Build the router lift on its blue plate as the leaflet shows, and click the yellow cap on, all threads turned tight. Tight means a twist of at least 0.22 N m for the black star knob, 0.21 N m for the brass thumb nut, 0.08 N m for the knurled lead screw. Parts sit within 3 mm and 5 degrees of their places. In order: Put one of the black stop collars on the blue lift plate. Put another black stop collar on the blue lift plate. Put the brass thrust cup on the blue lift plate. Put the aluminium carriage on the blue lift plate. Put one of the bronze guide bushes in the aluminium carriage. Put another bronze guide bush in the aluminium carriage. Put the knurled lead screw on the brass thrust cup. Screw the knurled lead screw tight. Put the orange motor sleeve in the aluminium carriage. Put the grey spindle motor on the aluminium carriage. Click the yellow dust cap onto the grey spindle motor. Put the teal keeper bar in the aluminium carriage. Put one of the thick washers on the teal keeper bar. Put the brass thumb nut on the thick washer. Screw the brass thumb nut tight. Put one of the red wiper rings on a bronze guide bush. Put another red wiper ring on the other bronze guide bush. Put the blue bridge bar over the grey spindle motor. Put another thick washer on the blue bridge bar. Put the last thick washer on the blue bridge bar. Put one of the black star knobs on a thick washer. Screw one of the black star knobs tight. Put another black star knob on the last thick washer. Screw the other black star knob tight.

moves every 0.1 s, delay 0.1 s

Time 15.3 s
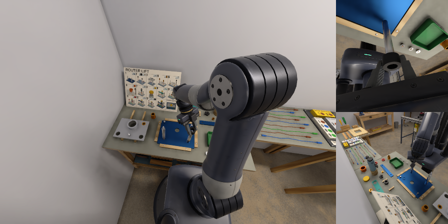C552 R535637327532585458579500561037e533530293 E509552

R501537500
R501542499
R501542499
R501541499
R501538499
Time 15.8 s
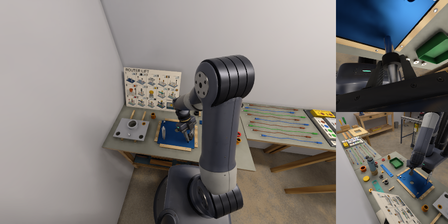C552 R535660327532585458579500561037e528540310 E509552

R501527499
R501516499
R501507499
hold
hold
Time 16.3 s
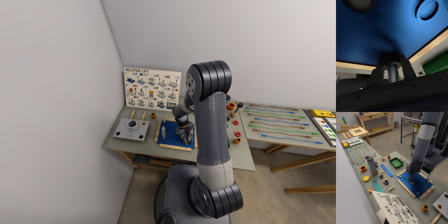C552 R535671327532585458579500561037e526545316 E509552

R501500499500500500513
hold
hold
hold
hold
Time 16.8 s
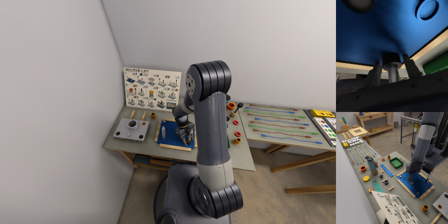C552 R536671327532585458579500561050e526545316 E509552

hold
R495486506
R491472515500499501510
R496468526500494501500
R505470536500489500500
R517479548500482499500
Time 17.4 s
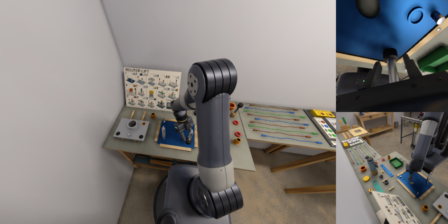C552 R534660336534585460575501566050e528541312 E509552

R526491557500476499500
R531499560500473500500
R533503559501472500500
R534506560501472499500
R532509557501474499500
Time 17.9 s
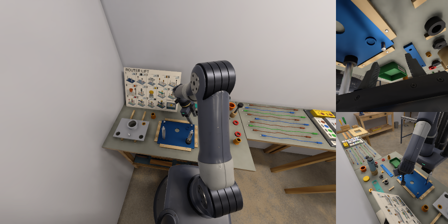C552 R547656364547585477543501590060e530546319 E509552

R527512547501479500500
R520513534501486500500
R511508518501492500500
R504503505
hold
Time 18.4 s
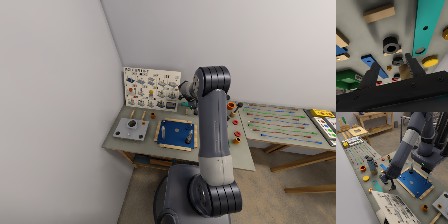C552 R559661386552585493511501599060e535555328 E509552

hold
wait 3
R500499498
hold
hold
hold
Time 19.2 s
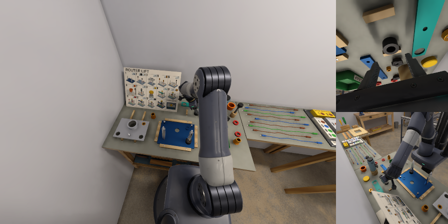C552 R559661386553585494511500599060e535554328 E509552

R501512501
R501524502
R501526501
R500519500
R500511499
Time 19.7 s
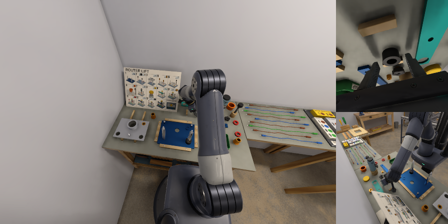C552 R559671387553585494511500599060e534560332 E509552

hold
hold
R501499499500500500460
R501499499500500500460
R501499499500500500460
R500499499500500500460
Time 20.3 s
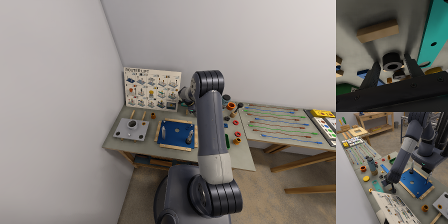C552 R559672387553585494511500599046e534561333 E509552

R500499499500500500460
R500499499500500500490
R501499499500500500490
R501499499500500500490
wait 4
R495485495501501500500
R489469489500503500500
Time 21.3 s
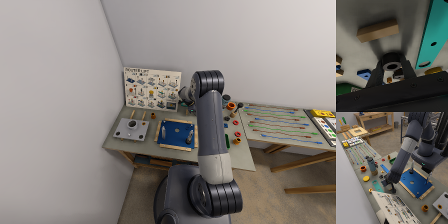C552 R559672386553585493511501599037e534559331 E509552

R478461480500504500500
R468462471500505500500
R462463466500507500500
R460466465499508500500
R459468464499508500500
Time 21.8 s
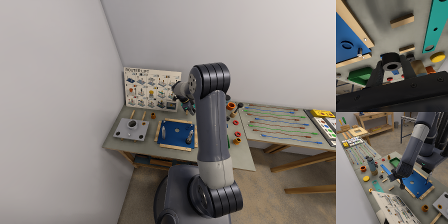C552 R543652373552585489521499598037e527545317 E509552

R459470463499508500500
R458471462499509500500
R457472462499509500500
R457474462499508501500
R457476461499508501500
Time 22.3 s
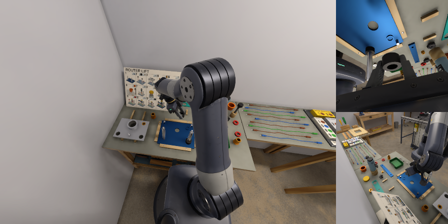C552 R522637355550584482534500594037e521538304 E509552

R456478461499508500500
R457483462499507500500
R466496470500505500500
R478507480500503501500
R490508490499502501500
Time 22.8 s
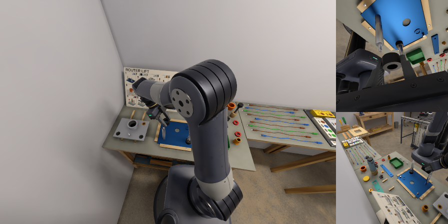C552 R498629335548584476546499589037e514534294 E509552

R498503497
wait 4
R501500500
hold
hold
hold
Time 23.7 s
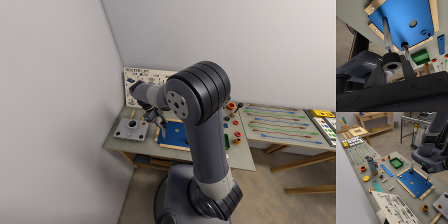C552 R496630334547585475547501588037e514535294 E509552

R501510500
R501520500501500500500
R501522499
R501521499
R501528499
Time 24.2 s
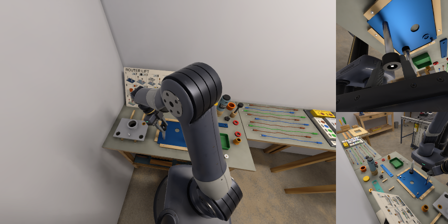C552 R496640334547585475547500588037e511538298 E509552

R501537500
R501541500
R501543499
R501541499
R501537499
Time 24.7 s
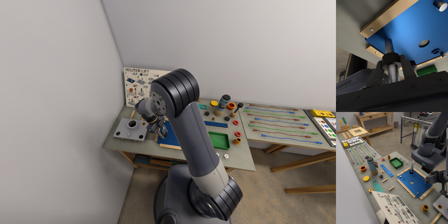C552 R496660334547585475547500588037e505545305 E509552

R501527499
R501516500
R501507500
hold
hold
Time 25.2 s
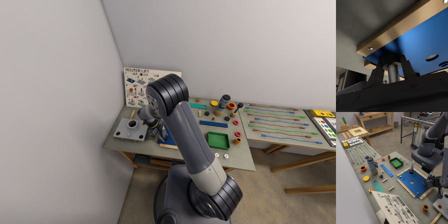C552 R497671334547585475547500588037e500552311 E509552

R501500499500500500513
hold
hold
hold
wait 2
R493486504
